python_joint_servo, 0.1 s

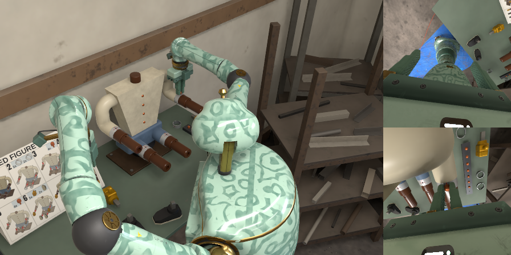R joints 52 99 -40 72 136 -122 -127, 289 -695 300, 0 -1 -100, -57 -82 1, 12. L joints 139 20 -96 83 -97 131 -163, 402 85 513, 0 0 -100, 0 -100 0, 110. Torso joints 389. Base. Camera 29 788 1268, 11 -78 -61, -99 -15 2
right.servo_j([0.902, 1.735, -0.697, 1.261, 2.371, -2.135, -2.213])
right.gripper.move(0.012)
left.servo_j([2.429, 0.357, -1.680, 1.447, -1.698, 2.292, -2.837])
left.gripper.move(0.110)
torso.move(0.389)
base.move(0.000, 0.000, 0.000)

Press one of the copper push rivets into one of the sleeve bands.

right.servo_j([0.902, 1.730, -0.730, 1.257, 2.358, -2.098, -2.239])
right.gripper.move(0.006)
left.servo_j([2.429, 0.350, -1.682, 1.438, -1.699, 2.294, -2.840])
